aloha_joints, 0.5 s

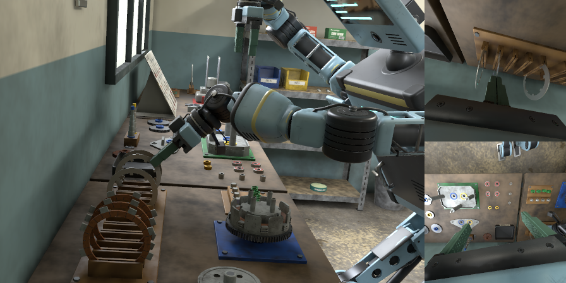R joints 169 49 -97 92 -58 115 -131, 458 -295 362, 0 0 -100, 0 100 0, 110. L joints 121 3 -85 62 50 -63 54, 744 -41 104, 69 -16 -71, 22 97 0, 0. Torso joints 287. Base. Camera 946 1064 434, -28 -93 -24, -96 27 8
[2.108, 0.051, -1.490, 1.085, 0.865, -1.091, 0.948, 0.00, 2.945, 0.854, -1.691, 1.613, -1.020, 2.000, -2.291, 1.00, 0.287, 0.000, 0.000, 0.000]

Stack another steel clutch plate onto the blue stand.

[2.159, 0.147, -1.418, 1.225, 0.974, -1.153, 0.951, 0.00, 2.943, 0.853, -1.692, 1.616, -1.020, 1.997, -2.288, 1.00, 0.289, 0.000, 0.000, 0.000]
